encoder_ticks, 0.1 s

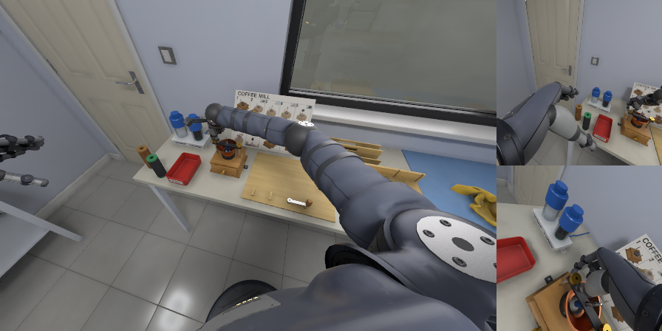R joints 75 17 -80 55 46 -61 54, 746 -138 159, 0 0 -100, 99 -15 0, 2, tips 4 35 125, 27 61 126, 6 45 69, -10 41 62, -22 39 56. L joints 21 55 9 115 79 -62 39, 542 296 401, 28 -70 -65, -95 -12 -28, 96, tips 15 12 123, 21 -106 124, 4 -106 125, -13 -107 122, -28 -104 102. Torso joints 783. Base. Head -24 49. Camera 122 -31 672, 60 -27 -75, -41 -91 0
2896,2246,1139,2670,2567,1352,2660,2,4,35,125,27,61,126,6,45,69,-10,41,62,-22,39,56,2284,2669,2145,3352,2945,1345,2490,96,15,12,123,21,-106,124,4,-106,125,-13,-107,122,-28,-104,102,783,0,0,2048,1776,2604

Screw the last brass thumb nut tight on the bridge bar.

2896,2247,1139,2672,2567,1350,2661,0,15,43,122,20,52,122,6,45,68,-10,41,62,-21,39,57,2284,2669,2146,3353,2946,1344,2490,96,15,12,123,21,-106,124,4,-106,125,-13,-107,122,-28,-104,102,783,0,0,2048,1776,2604
